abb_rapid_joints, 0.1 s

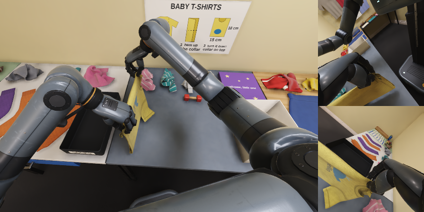R joints 52 25 -27 83 66 -84 -29, 645 -41 241, 0 -1 -100, 30 95 -1, 0, tips 17 41 122, 24 58 124, 6 57 124, -13 52 121. L joints 27 42 -26 136 87 -92 -32, 371 47 239, 0 0 -100, 30 95 0, 0, tips 17 -44 121, 25 -59 124, 6 -58 124, -13 -54 121. Torso joints 696. Base. Head -14 53. Camera 122 -18 663, 59 -15 -79, -25 -97 0
T_ROB_R: MoveAbsJ [51.8,24.7,-26.6,83.1,66.4,-84.0,-29.1], vmax, fine, tool0;
T_ROB_R: g_MoveTo 0.0;
T_ROB_R: Set_thumb [17.4,41.2,121.9];
T_ROB_R: Set_index [24.5,57.9,124.1];
T_ROB_R: Set_middle [5.6,57.3,124.2];
T_ROB_R: Set_ring [-13.0,52.0,121.3];
T_ROB_L: MoveAbsJ [27.5,42.2,-26.4,135.9,86.9,-92.5,-32.1], vmax, fine, tool0;
T_ROB_L: g_MoveTo 0.0;
T_ROB_L: Set_thumb [17.0,-44.3,120.9];
T_ROB_L: Set_index [24.6,-59.1,124.0];
T_ROB_L: Set_middle [5.6,-58.0,123.6];
T_ROB_L: Set_ring [-13.2,-54.4,121.1];
Set_torso [695.9];
Set_base [0.0,0.0,0.0];
Set_head [-14.2,52.6];

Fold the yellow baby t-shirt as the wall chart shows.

T_ROB_R: MoveAbsJ [55.3,23.6,-26.6,81.4,67.0,-85.4,-27.9], vmax, fine, tool0;
T_ROB_R: Set_thumb [21.4,67.5,108.6];
T_ROB_R: Set_index [23.5,40.5,116.7];
T_ROB_R: Set_middle [5.6,47.9,119.8];
T_ROB_R: Set_ring [-13.2,52.7,121.3];
T_ROB_L: MoveAbsJ [29.0,43.3,-22.2,135.7,91.7,-94.9,-31.4], vmax, fine, tool0;
T_ROB_L: Set_thumb [21.0,-67.9,108.7];
T_ROB_L: Set_index [23.6,-41.9,116.8];
T_ROB_L: Set_middle [5.6,-49.6,119.8];
T_ROB_L: Set_ring [-13.5,-55.0,121.1];
